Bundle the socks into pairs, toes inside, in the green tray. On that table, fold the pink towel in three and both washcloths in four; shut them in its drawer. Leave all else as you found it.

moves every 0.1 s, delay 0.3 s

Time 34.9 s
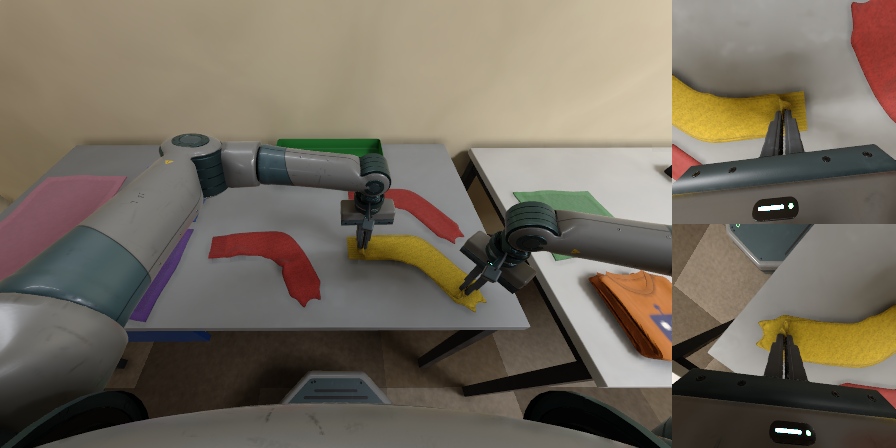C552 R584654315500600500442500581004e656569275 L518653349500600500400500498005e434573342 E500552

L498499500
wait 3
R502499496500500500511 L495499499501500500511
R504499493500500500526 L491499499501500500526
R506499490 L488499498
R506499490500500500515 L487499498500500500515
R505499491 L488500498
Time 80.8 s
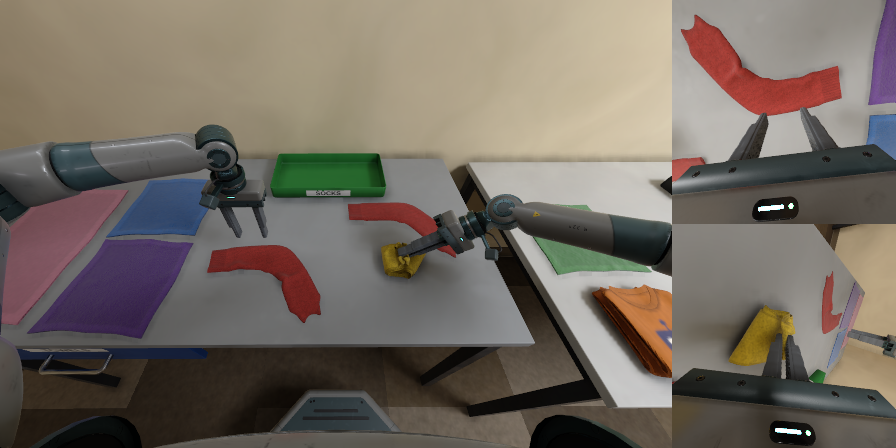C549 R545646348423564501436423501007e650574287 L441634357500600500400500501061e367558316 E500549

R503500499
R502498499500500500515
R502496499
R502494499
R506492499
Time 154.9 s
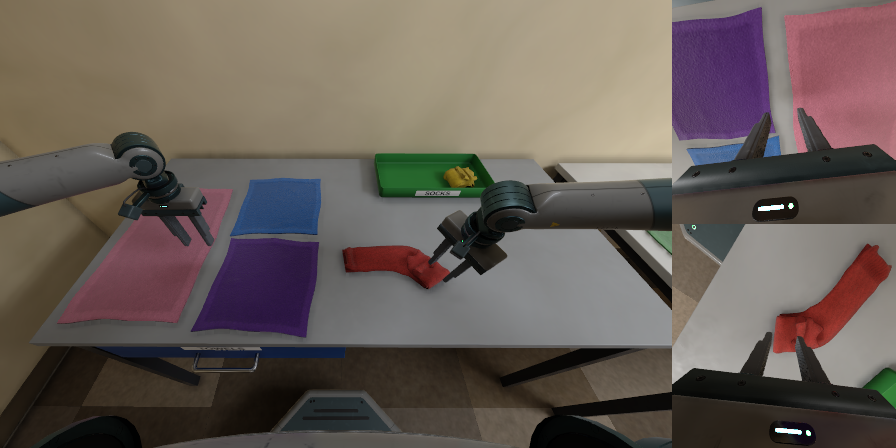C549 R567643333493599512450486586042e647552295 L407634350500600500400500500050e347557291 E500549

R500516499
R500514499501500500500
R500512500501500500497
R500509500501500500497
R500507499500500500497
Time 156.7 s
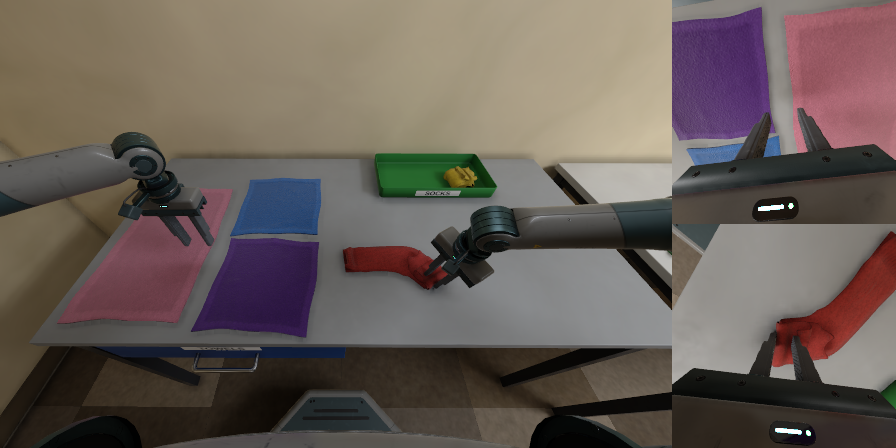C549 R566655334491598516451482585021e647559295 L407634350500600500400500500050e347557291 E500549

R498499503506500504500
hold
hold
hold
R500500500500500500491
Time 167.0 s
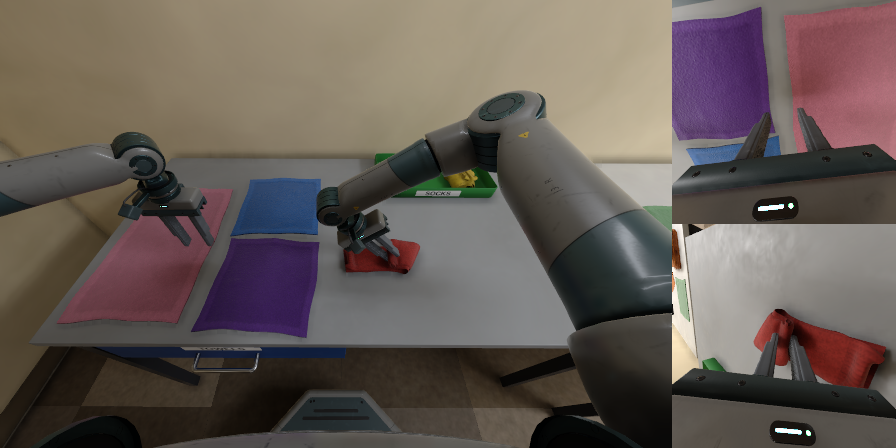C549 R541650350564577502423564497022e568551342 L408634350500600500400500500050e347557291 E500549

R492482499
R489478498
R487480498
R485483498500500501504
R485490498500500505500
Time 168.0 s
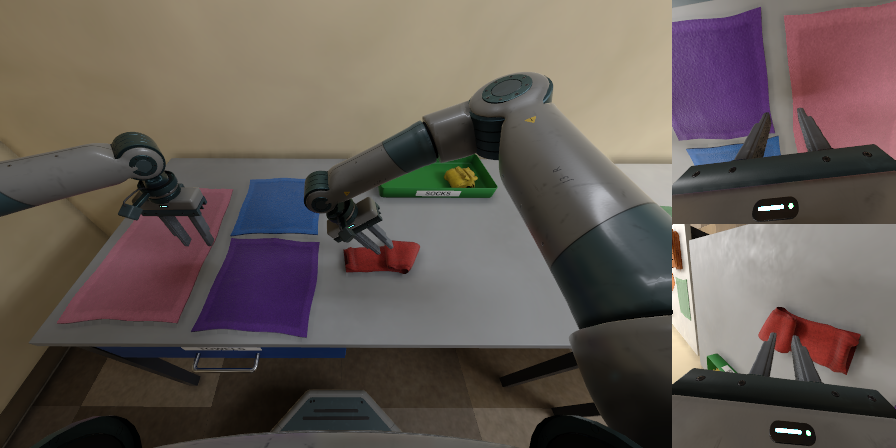C549 R532640349559581502419559497029e568544341 L408634350500600500400500500050e347557291 E500549

R480501499499499516500
R480502498499499516505
R479504498499500516500
R478505498499500516503
R477506499499499516500
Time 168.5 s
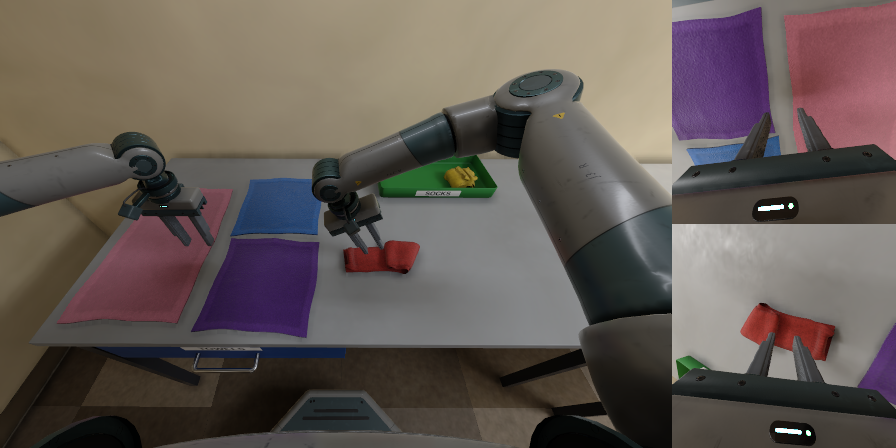C549 R524640349539592502408539495039e576544340 L408634350500600500400500500050e347557291 E500549

R476508499499499515500
R476510498499499515500
R476510498499499515500
R483507498500500511500
R492503499500500506503
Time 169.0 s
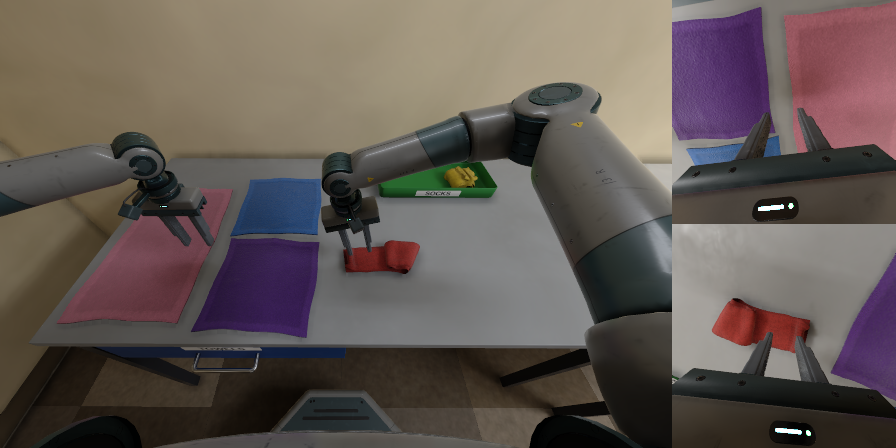C549 R514643349518598501402518493042e582549339 L408634350500600500400500500050e347557291 E500549

hold
R500500499
hold
hold
hold
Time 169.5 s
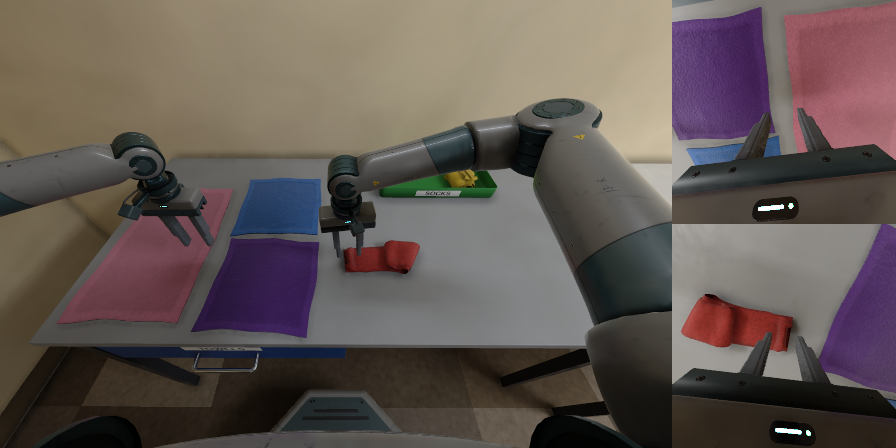C549 R508646349506600500400506493045e585552339 L408634350500600500400500500050e347557291 E500549

hold
R502506499
R502512499
R502517499
R502516500500500500497
R502514499
R502512499
R501509499
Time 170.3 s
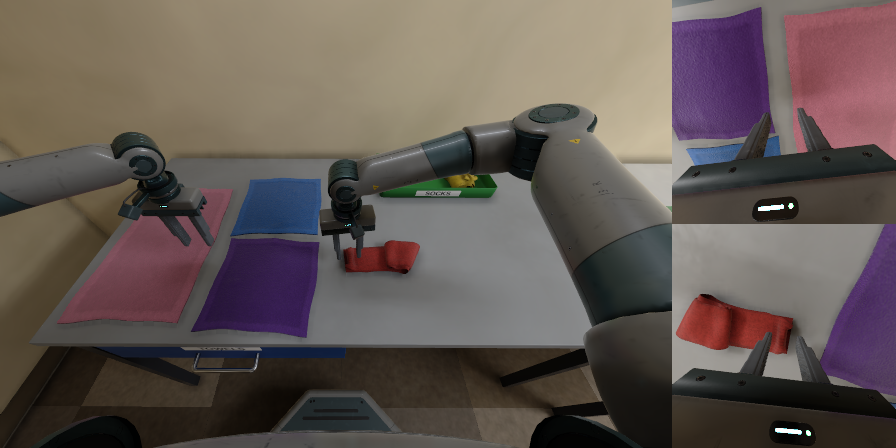C549 R509650349507600500400507493045e584555339 L408634350500600500400500500050e347557291 E500549

R501507499
R501506499
R501505499
hold
hold
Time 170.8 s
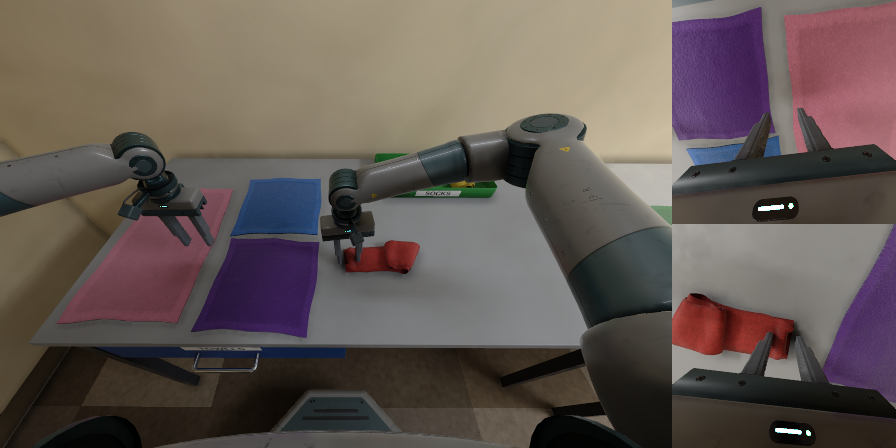C549 R509654349507600500400507493042e584558339 L408634350500600500400500500050e347557291 E500549

hold
R502500499501500500495
R504500499501500499489
R505499499
R505500500500500499494
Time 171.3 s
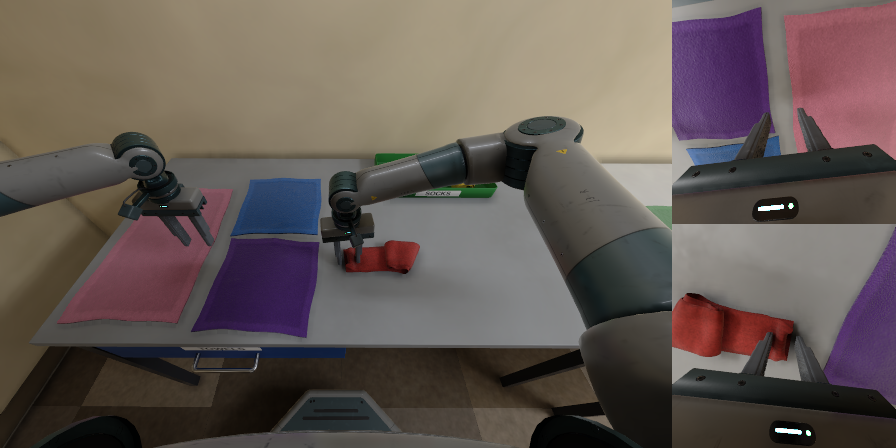C549 R509655349507600500400507493041e584559339 L408634350500600500400500500050e347557291 E500549

R505500500500500498500
R505500500500500498493
R505499499500500498500
R505500499500500497495
R505500499500500497500
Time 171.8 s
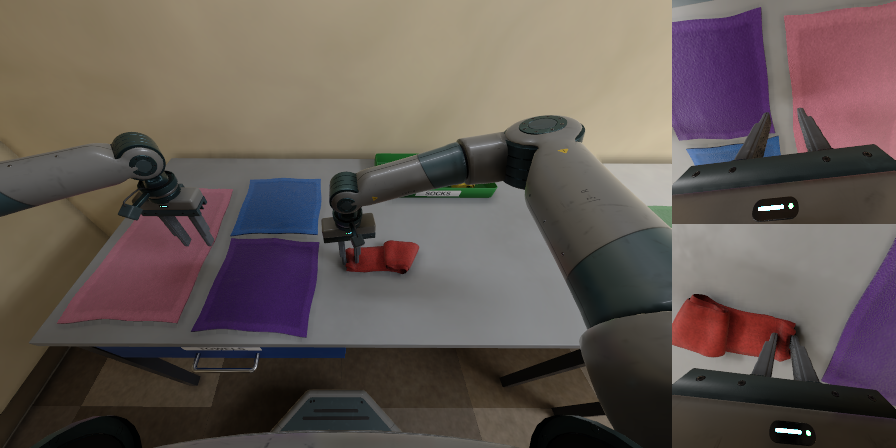C549 R511655349509600501401509493018e584558339 L408634350500600500400500500050e347557291 E500549

R505500500501500496500
hold
hold
hold
R501499499500500500494
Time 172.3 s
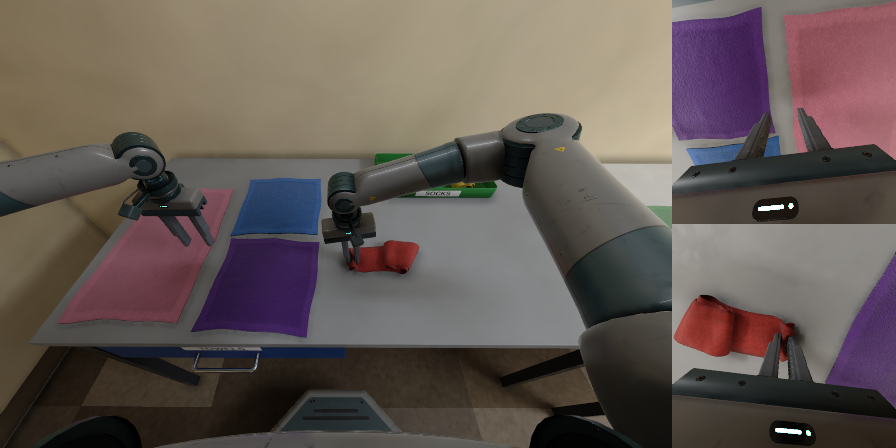C549 R512655349513599501401513493013e582558340 L408634350500600500400500500050e347557291 E500549

R501499499500500500494
hold
R501500499
hold
hold
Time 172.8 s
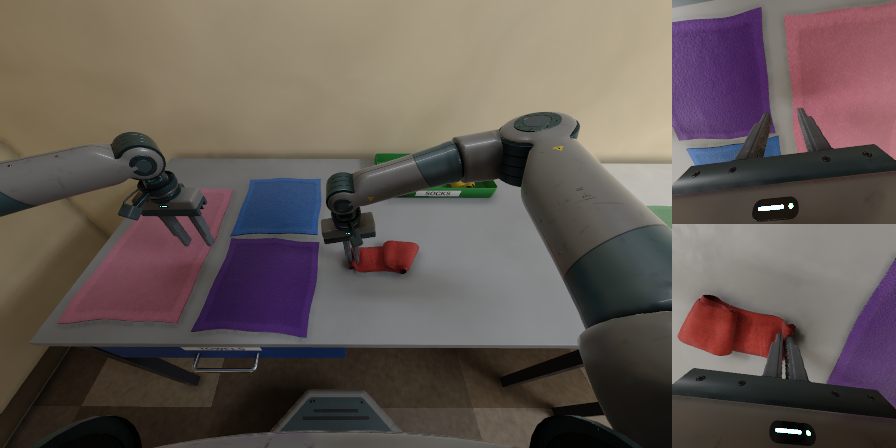C549 R513655349514599501401514493006e582557340 L408634350500600500400500500050e347557291 E500549

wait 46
R502493499500500504500
R503486499500501508500e522492495
R505481499500501511500
R507479499499501512500
R510480499499501512500
R513481500499501512500
R515482501500501512500
R517483500500501512500
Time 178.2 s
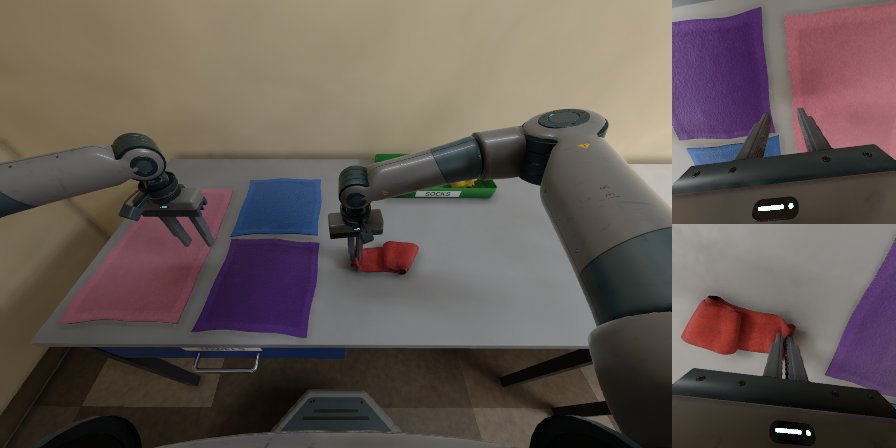C549 R514650349502600501400502494005e594555336 L408634350500600500400500500050e347558291 E500549

R519484500500501512500
R520485500499501512500
R522488500499501512500
R523489500499501512500
R525492500500501512500
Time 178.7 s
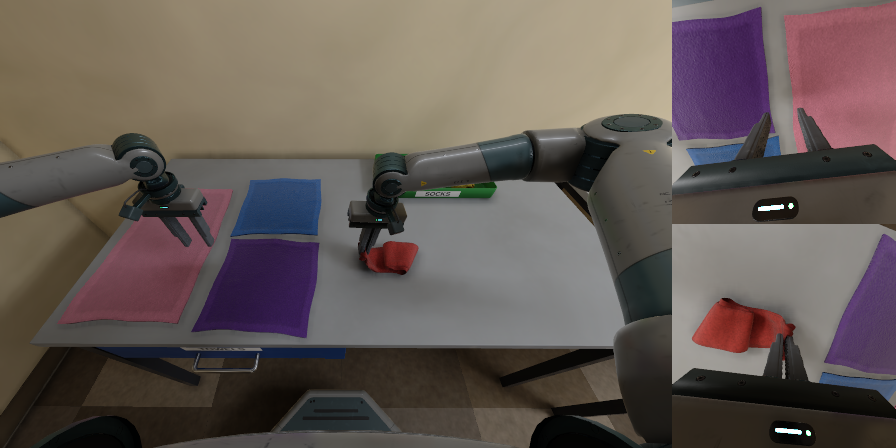C549 R520643350485599501401485495005e612554328 L407634350500600500400500500050e347558291 E500549

R525493500500501512500
R525494501500501512500
R525496501499501512500
R525498501499501512500
R524500501500501512500
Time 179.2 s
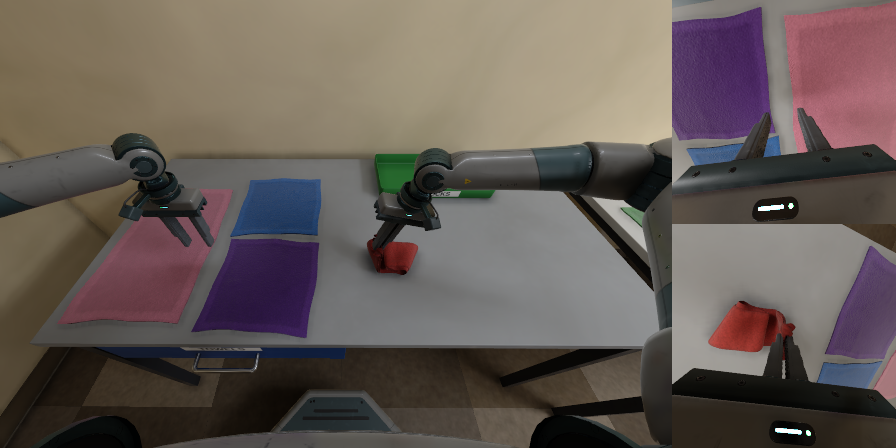C549 R530639350468595500405468497005e629557315 L407634350500600500400500500050e347558291 E500549

R523503500500501512500
R522504500500501512500
R521506500499501512500
R519507500500501512500e517511476
R516508500500501512500
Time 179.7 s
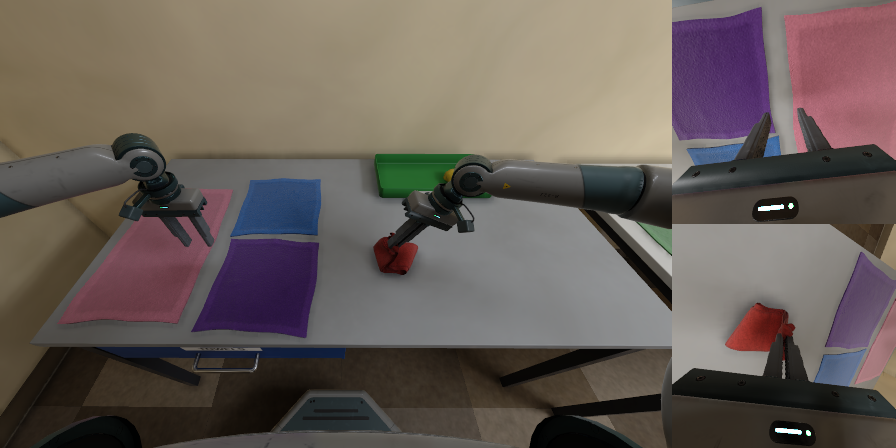C549 R540639351452588500412452498005e642562302 L407634350500600500400500500050e347558291 E500549

R514509500500501512500
R512510500500501512500
R510512500499501512500
R507512500500501512500
R505512499500501511500
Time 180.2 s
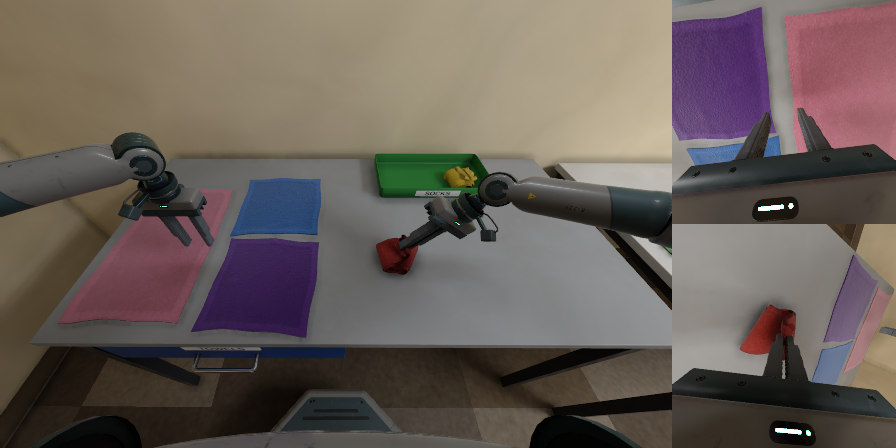C549 R547642351437578501422437499005e648567292 L407634350500600500400500500050e347557291 E500549

R503508499500501508500
hold
hold
hold
hold
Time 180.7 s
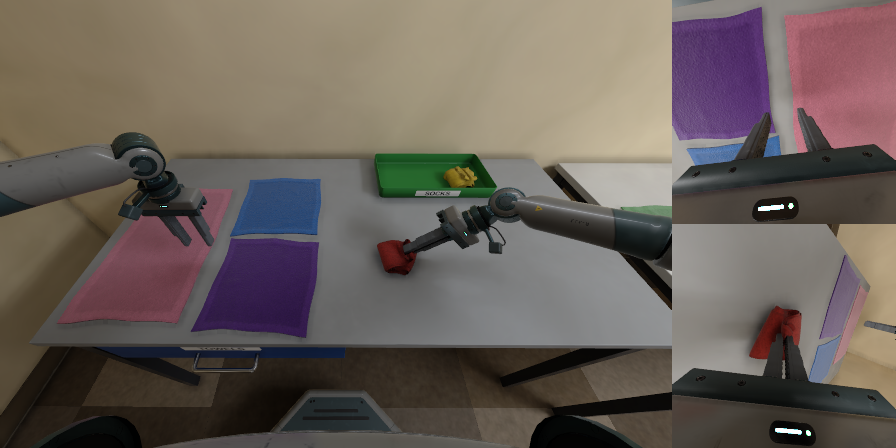C549 R550647351426567501433426501005e650574287 L407634350500600500400500500050e347557291 E500549

hold
hold
R499499498
R498499498
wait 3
R501499499500500500506
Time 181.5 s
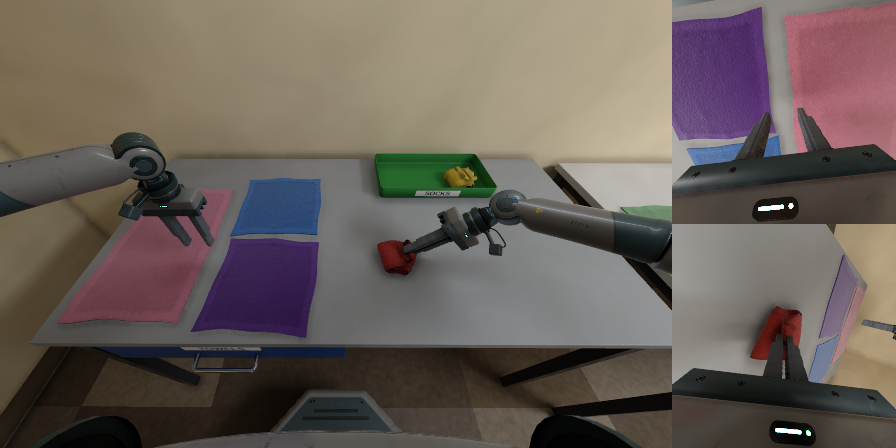C549 R550647351426567501433426501005e650574287 L407634350500600500400500500050e347557291 E500549

R501498499500500500517
R503498499
R504496499
R507494499
R509490499
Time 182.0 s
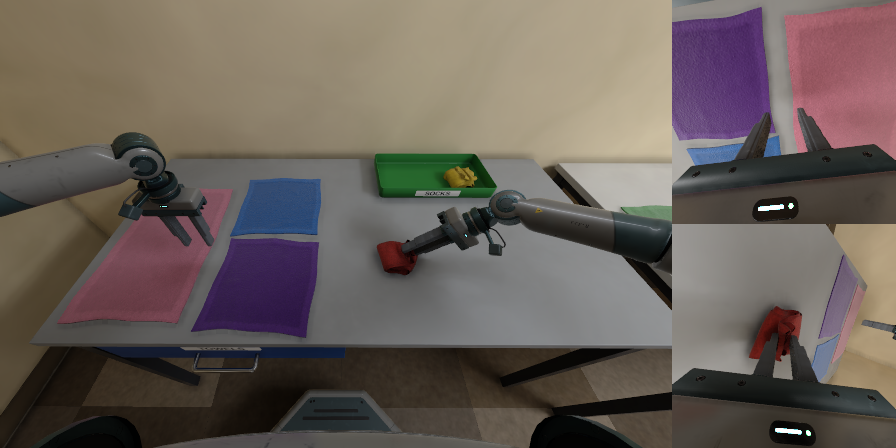C549 R550647351426567501433426501022e650574287 L407634350500600500400500500050e347557291 E500549

R512486499
R514483499500500500504
R514483499
R511485500501500499511
R507490499502502495500
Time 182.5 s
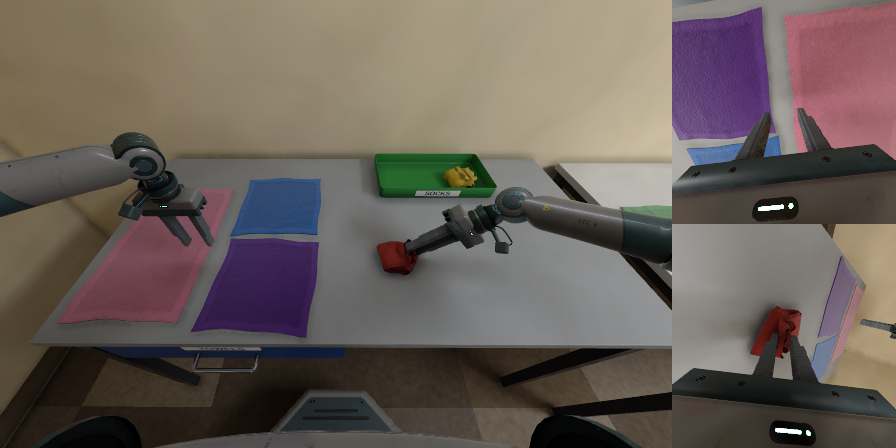C549 R553644351426567501433426501024e652572284 L407634350500600500400500500050e347557291 E500549

R503494499504504489511
R501497498506506486500
R499497498507507484512e501481503
R499497497508507484500
R498496497508507484511
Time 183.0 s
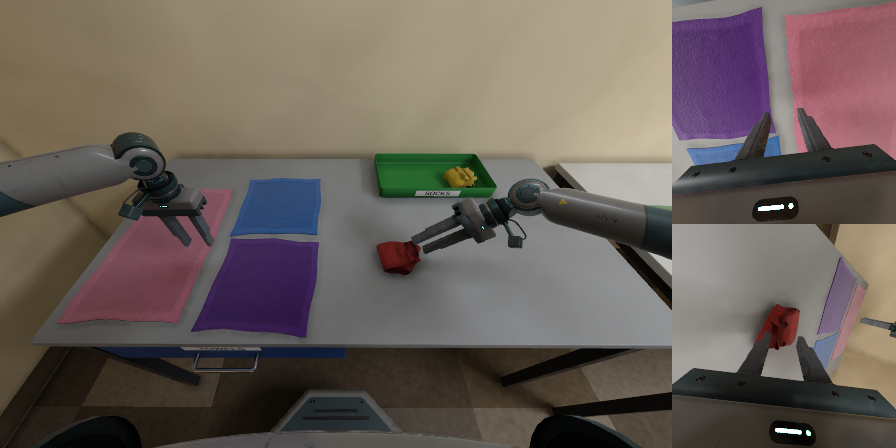C549 R557639351431572505428431501048e653567282 L407634350500600500400500500050e346557291 E500549

R497497497508507484500
R497498497507507484511
R496498497507507484500
R495498496507507483511
R493498496507507483500
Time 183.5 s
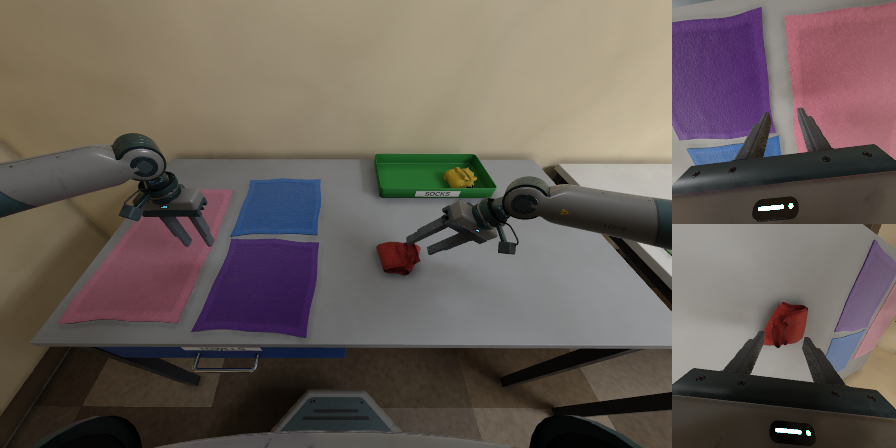C549 R556639350451585520414449503082e653562285 L407634350500600500400500500050e347558291 E500549

R492498495508507483512e479499533
R490498495508507484500e475498537
R489498495508507484511e469502541
R487498495507507484500e463505545
R485499494507507484512e455505549
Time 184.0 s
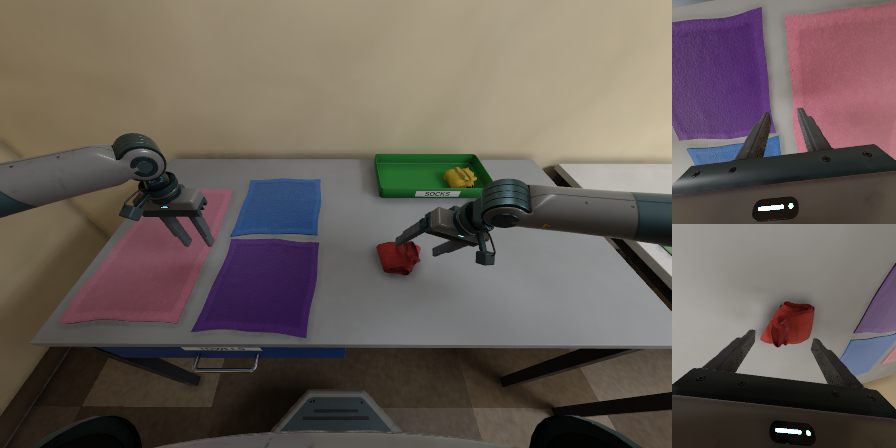C549 R554639349475591532404472508105e646561296 L407634350500600500400500500050e347558291 E500549

R483499494507507484500e448506551
R482498494507506485500
R487498495505505489500
hold
R499499498
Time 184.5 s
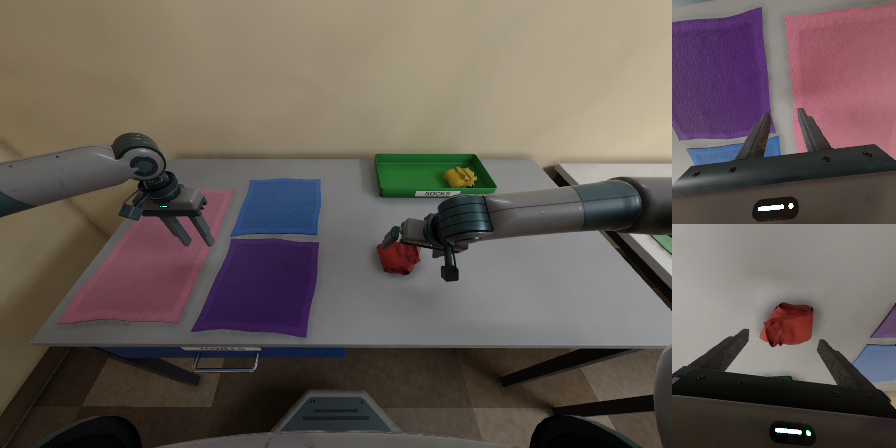C549 R548638347501590543402493516128e628563316 L407634350500600500400500500050e347558291 E500549

hold
hold
hold
hold
hold
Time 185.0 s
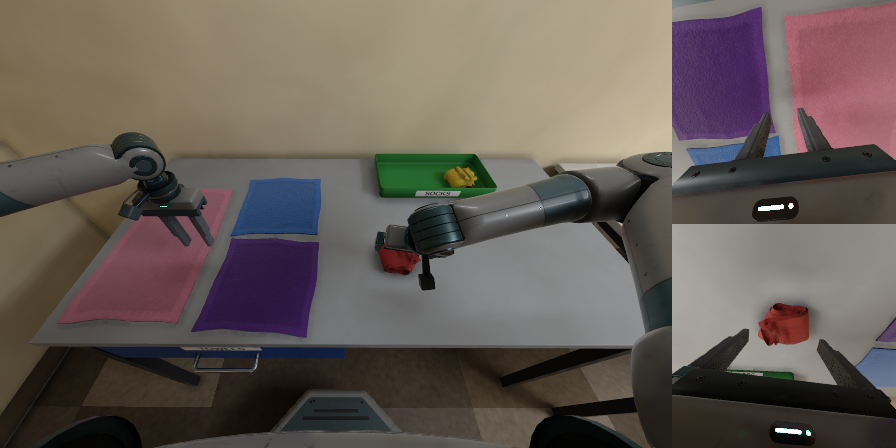C549 R545638346509588546402500519128e622563321 L407634350500600500400500500050e347557291 E500549

hold
R501499500
hold
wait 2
R501506501500499500500
R501513503
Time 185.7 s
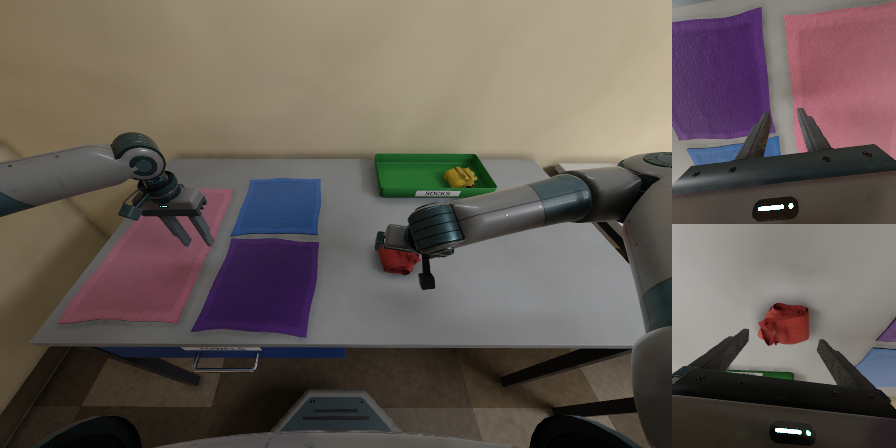C549 R545638346509588546402500519128e623563320 L407634350500600500400500500050e347557291 E500549

R501518505
R501519505501499500500
R501519505
R501520505500498500500
R501519506
R501520506
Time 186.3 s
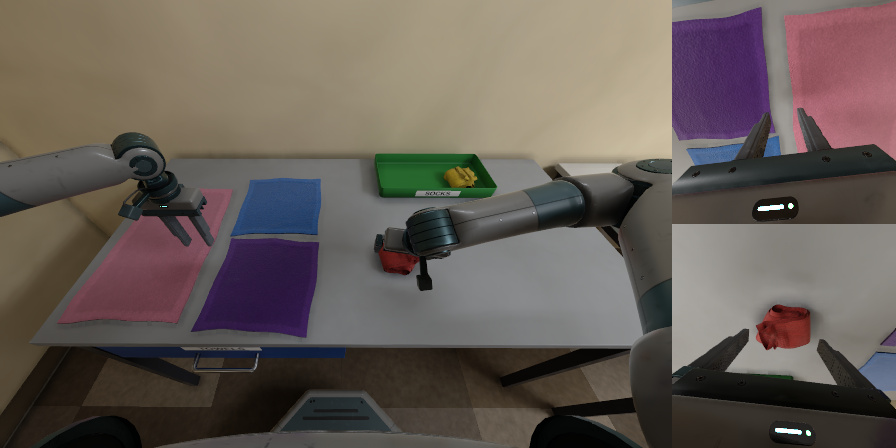C549 R545644348508588546402500518128e623568320 L407634350500600500400500500050e347557291 E500549

R501519505500499500500
R501518505
R501512503501499500500
hold
hold
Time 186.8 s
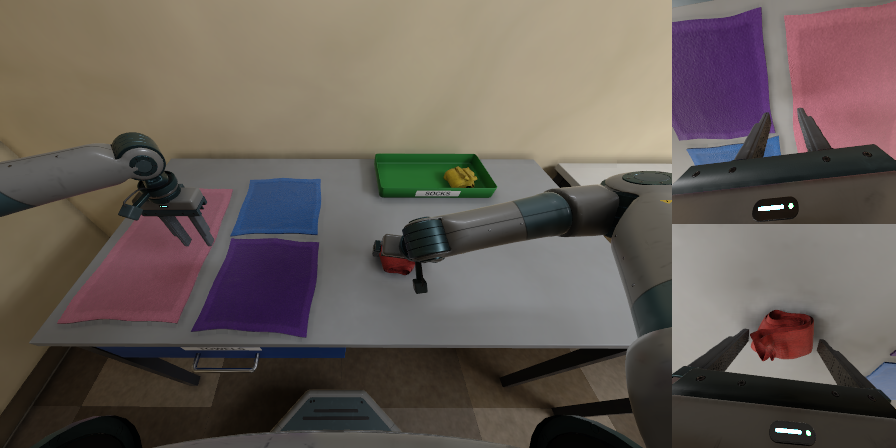C549 R545652351508589546401500516128e622572319 L407634350500600500400500500050e347557291 E500549

hold
R500500499500500500490
hold
hold
hold
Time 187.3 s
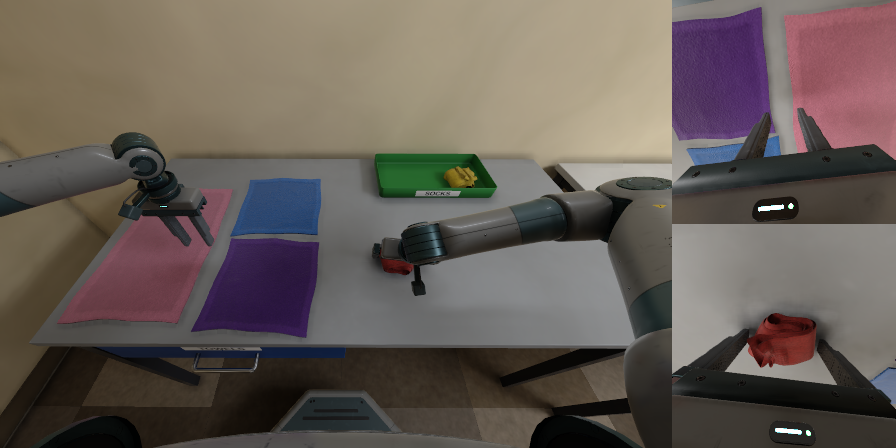C549 R546655352507588547401500516128e622573319 L407634350500600500400500500050e347557291 E500549

R500499499500500500490
hold
R500499499500500500497
hold
R500499499500500501490
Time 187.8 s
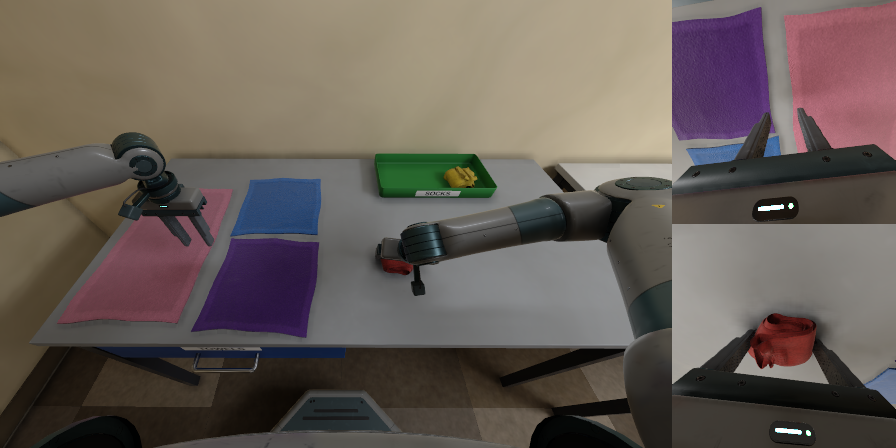C549 R545655351508588546401500516108e622573319 L407634350500600500400500500050e347557291 E500549

R500499499500500501490
hold
hold
R501499499500500500490
R501499499500500500490
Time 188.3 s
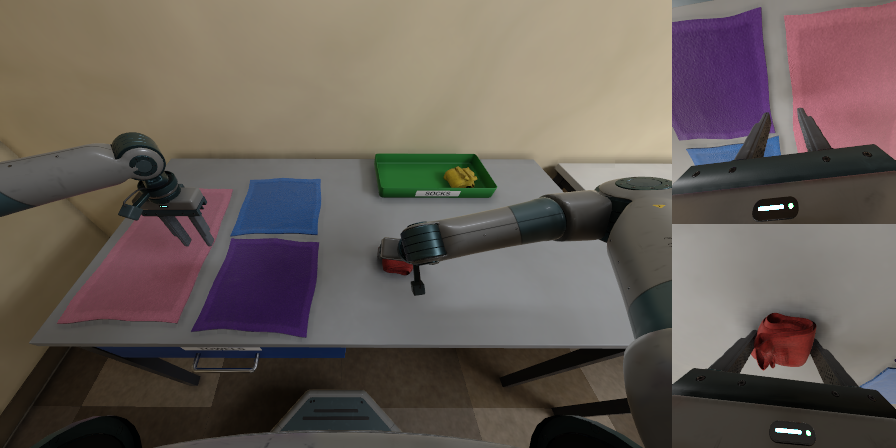C549 R545655351507588546401500516095e623573319 L407634350500600500400500500050e347557291 E500549

hold
hold
R500499500500500500490
R500499500500500500490
hold
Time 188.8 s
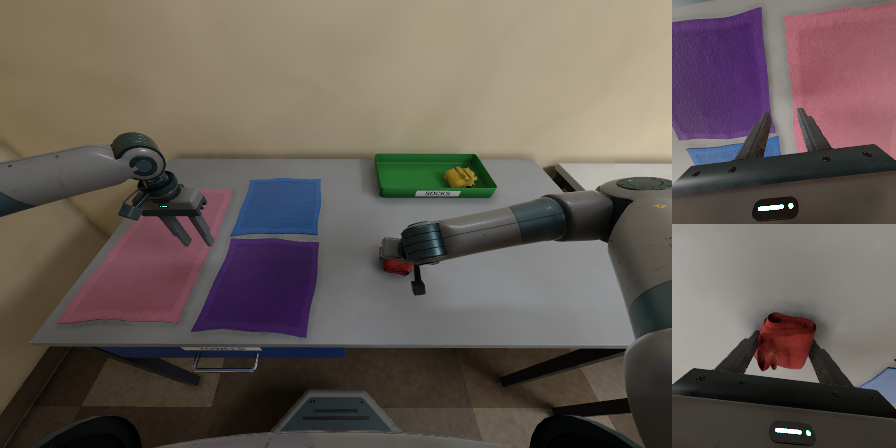C549 R545655351507588546401500516085e623573319 L407634350500600500400500500050e347557291 E500549

R500499499
R500499499500500500490
hold
R500499499500500500490
hold
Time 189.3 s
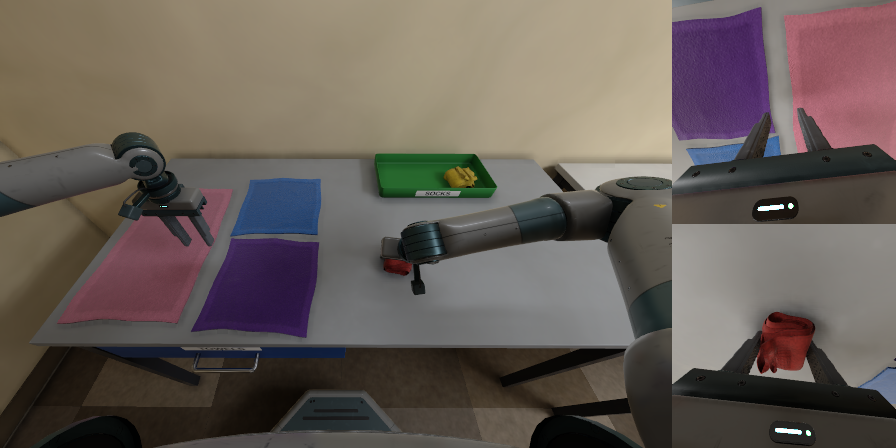C549 R545655352507588546401500516065e622573319 L407634350500600500400500500050e347557291 E500549

R501500499501500500490
hold
R501500499
hold
hold
